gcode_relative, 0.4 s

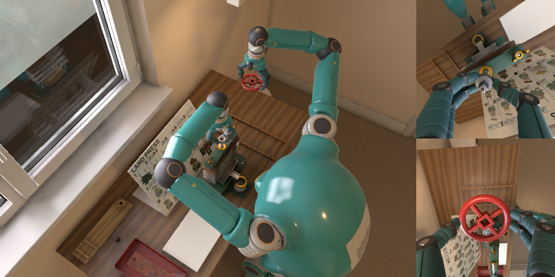R 409 -343 378, -1 0 -100, -100 -1 1, 85, tips 0 -52 145, 12 50 147, -12 49 147. L 385 -64 324, -4 -6 -100, 54 84 -7, 20, tips 0 18 145, 12 -19 147, -12 -18 147. Base. Camera -7 602 1511, 31 -45 -84, -84 -55 -1

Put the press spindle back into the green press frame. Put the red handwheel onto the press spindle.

T1 G91 G1 X0.0 Y0.0 Z0.0 A0.0 B0.0 C0.0 S70.1
T2 G91 G1 X0.0 Y0.0 Z-3.9 A0.0 B0.0 C0.0 S4.7
